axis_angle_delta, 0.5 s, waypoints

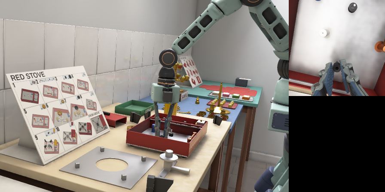R 461 266 881, -1 1 -100, -86 -52 0, 17. Base. Camera 110 1331 1236, 37 -91 -19, -92 -39 8

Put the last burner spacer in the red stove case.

position: 0.0 0.0 -1.2; gripper: 0.8
base: 0.0 0.0 0.0
